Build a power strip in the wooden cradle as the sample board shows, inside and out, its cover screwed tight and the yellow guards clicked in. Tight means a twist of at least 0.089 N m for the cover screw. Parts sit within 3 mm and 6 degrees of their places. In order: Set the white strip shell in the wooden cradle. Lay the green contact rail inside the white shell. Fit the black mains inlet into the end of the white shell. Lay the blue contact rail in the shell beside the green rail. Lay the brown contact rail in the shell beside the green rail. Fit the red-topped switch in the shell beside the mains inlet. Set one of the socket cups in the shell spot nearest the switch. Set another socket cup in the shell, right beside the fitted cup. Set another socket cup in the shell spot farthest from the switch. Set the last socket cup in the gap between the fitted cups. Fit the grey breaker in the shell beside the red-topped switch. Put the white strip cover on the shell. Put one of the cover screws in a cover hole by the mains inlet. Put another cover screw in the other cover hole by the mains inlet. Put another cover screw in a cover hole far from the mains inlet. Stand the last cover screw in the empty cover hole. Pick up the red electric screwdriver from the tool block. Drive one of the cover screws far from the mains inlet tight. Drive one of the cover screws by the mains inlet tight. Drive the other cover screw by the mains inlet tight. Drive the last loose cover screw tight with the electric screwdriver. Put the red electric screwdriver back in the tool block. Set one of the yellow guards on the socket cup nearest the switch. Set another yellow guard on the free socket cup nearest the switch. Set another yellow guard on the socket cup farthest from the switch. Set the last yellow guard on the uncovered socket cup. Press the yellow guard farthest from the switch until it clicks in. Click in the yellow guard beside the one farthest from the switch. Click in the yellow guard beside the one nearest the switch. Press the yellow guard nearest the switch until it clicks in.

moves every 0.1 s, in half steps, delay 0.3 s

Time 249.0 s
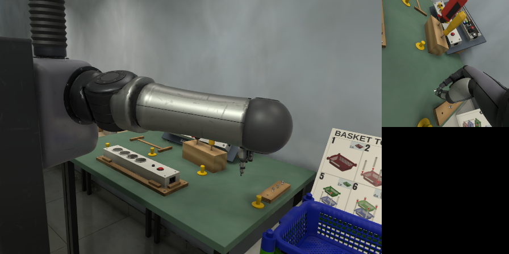C515 R542584453500600500511500599000t513529604i513547606m505537560r491534553e530525358

R405500520500426500500e515490549
R403498520499426502500e516492556
R403500520499426502500
R401500521499426502500
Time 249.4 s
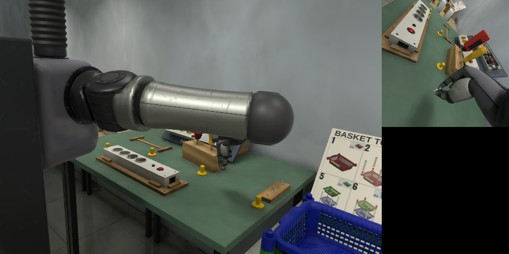C515 R527584456499600500468500595000t513529604i513547606m505537560r491534553e532523363

R400504522499428502500
R400506522501434503500
R405510520502440501500
R423516515500454500500
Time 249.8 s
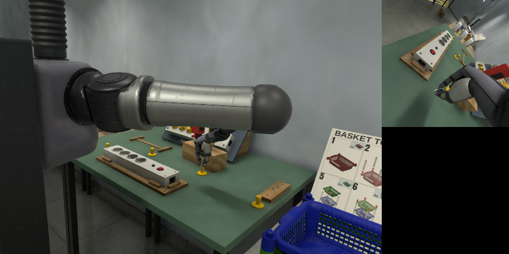C515 R511584459499600499431500572000t513529604i513547606m505537560r491534553e534521374

R444518512500470500500
R469514506500484500500
hold
R494502499
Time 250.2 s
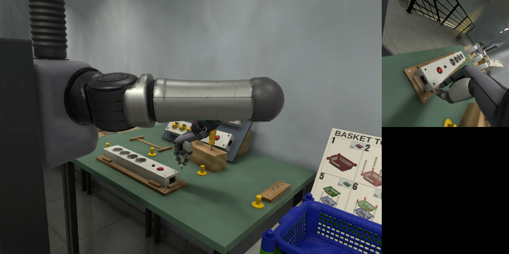C515 R495586463499600499410500543000t513529604i513547606m505537560r491534553e535520388

hold
hold
hold
hold
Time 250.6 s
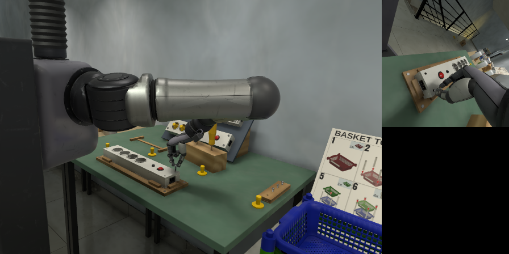C515 R492588464499600499407499537000t513529604i513547606m505537560r491534553e534520391

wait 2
R499500502497500503500
R499500502494500504500
R499502502
hold
R498504499
hold
